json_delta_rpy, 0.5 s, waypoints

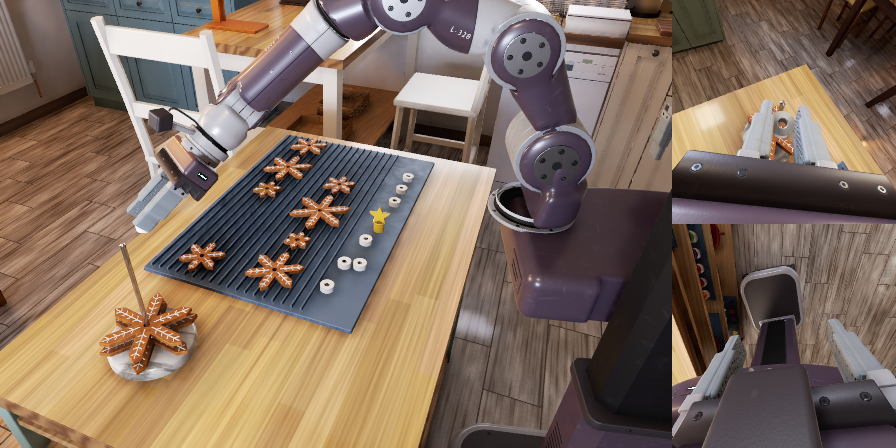R 255 -111 274, 0 0 -100, 0 -100 0, 94. L -59 769 265, -50 61 -62, 77 64 1, 25. Base. Camera -619 405 693, 80 11 -59, 14 -99 1

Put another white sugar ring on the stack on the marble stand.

{"right": {"position": {"x": 0.0, "y": -0.2, "z": 0.0}, "rotation": {"roll": 0.1, "pitch": 0.0, "yaw": 0.0}}, "left": {"position": {"x": -22.7, "y": 27.6, "z": -10.1}, "rotation": {"roll": 0.3, "pitch": 0.1, "yaw": 0.0}, "grip": 0.23}}
